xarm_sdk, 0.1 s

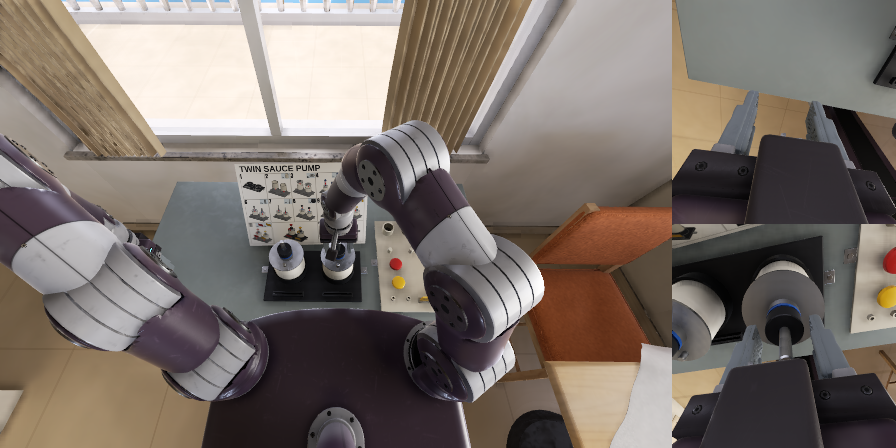R 363 -5 169, 0 -1 -100, 0 -100 1, 53. L 275 467 214, -1 -1 -100, 2 -100 1, 54. Base. Head 0 58. Camera 11 3 865, 53 0 -85, 0 -100 0
right.set_servo_cartesian([362.8, -4.6, 169.0, 179.6, 0.1, 0.1])
right.set_gripper_position(483)
left.set_servo_cartesian([274.5, 466.8, 214.3, 179.3, 0.4, 1.4])
left.set_gripper_position(486)
base.move(0.0, 0.0, 0.0)
head.move(0.1, 58.1)

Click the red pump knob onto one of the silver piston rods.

right.set_servo_cartesian([363.2, -5.9, 209.8, 179.5, 0.2, 0.1])
left.set_servo_cartesian([274.1, 466.8, 214.2, 179.4, 0.3, 1.4])
base.move(-0.1, 0.0, 0.0)
